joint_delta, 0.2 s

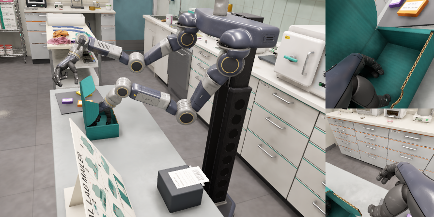R joints 19 62 -11 45 52 -80 -7, 685 -192 1021, -11 58 -81, 98 20 1, 57, tips 15 11 124, 23 83 125, 6 83 125, -10 40 66, -21 40 60. L joints -34 34 20 77 -1 -73 -17, 564 -16 877, 0 0 -100, -86 51 -1, 45, tips 15 -16 124, 23 -75 126, 6 -76 125, -10 -40 66, -21 -39 60. Torso joints 609. Base. Camera 692 1060 1519, -33 -83 -46, -94 34 7

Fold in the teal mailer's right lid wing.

R489487497517494508513499t500500500i500500500m500500500r500500499l500500500 L501493501487498509498499t500497500i500496500m500498501r500500500l500500500 T499 B500500500
